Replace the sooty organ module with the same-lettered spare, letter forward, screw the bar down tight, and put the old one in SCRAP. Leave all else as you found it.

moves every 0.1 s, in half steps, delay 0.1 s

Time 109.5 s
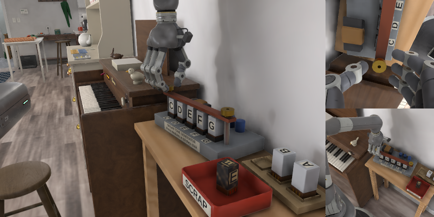C518 R502545454500600500431500428046t500464676i530533678m500534678r470532678e413434445

R501500498500396500500i500501500r500501500
R500500500500396500500
R500498500500398500500
R500498500502398501500
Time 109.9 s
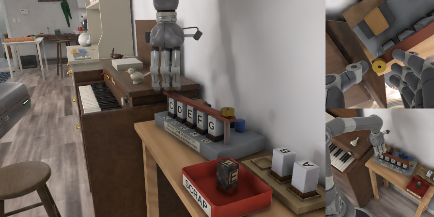C518 R502545454500600499503499400045t500465676i530533678m500533678r470533678e417430436

R500500500502396501500
R500500500500396500500
R500500500500396500500
R500500500500396500500
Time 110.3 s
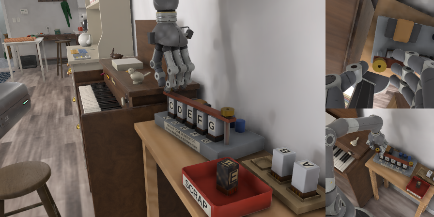C518 R502545454500600500574500433045t500465676i530533678m500533678r470533678e420428429

R500500500500396500500
R500500500500398500500
R500500500500396500500
R500500500500396500500
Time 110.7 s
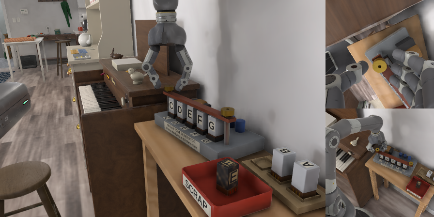C518 R503545454501600500600499507045t500465676i530533678m500533678r470533678e422427424

R500500500502396501500
R500500500499396502500
R501500498499396502500e508498488
R500500500500396500500
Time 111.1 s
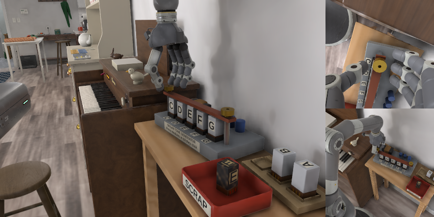C518 R503545454500600500564500576045t500465676i530533678m500533678r470533678e424427420

R500500500500396500500
R500500500500398500500
R500500500500396500500
R498498499500396500500
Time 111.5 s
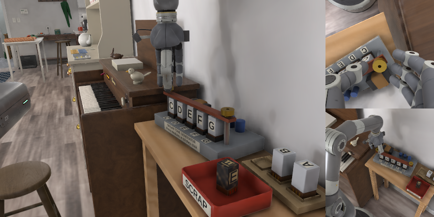C518 R503545454500600500490500599045t500465676i530533678m500533678r470533678e426426415

R498498499500396500500
R500500500500396500500
R500502500500396500500
R500502500500400500500
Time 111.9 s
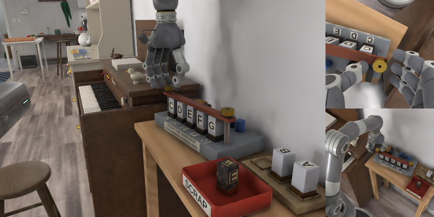C518 R502545454500600500421500562045t500465676i530533678m500533678r470533678e429426411

R498502499500412500500
R498504499500430500500e506502494
R500502500500460500500
hold
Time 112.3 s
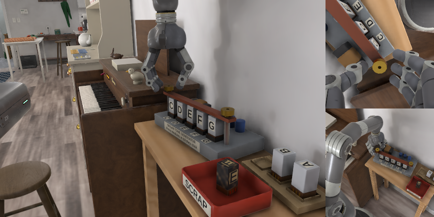C518 R502546454500600500401500514045t500465676i530533678m500533678r470533678e430426409

R500500500
hold
Rt500504500i500496500m500496500r500496500
R503502499t500512500i500488500m500489500r500488500
R506504499m500489500r500488500
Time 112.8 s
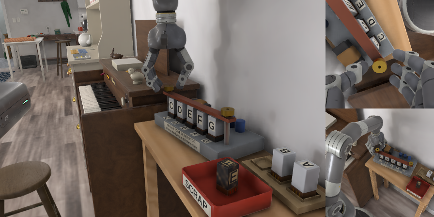C518 R502546454500600500401500514042t500466676i530532678m500532678r470532678e430427409

Rt500512500i500488500m500488500r500488500
Rt500502500i500499500m500499500r500499500
R503500499500500500500t500503498i500501499m500498499r500500499
R503500499500504500500t500506497i500500499m500496498r500499499
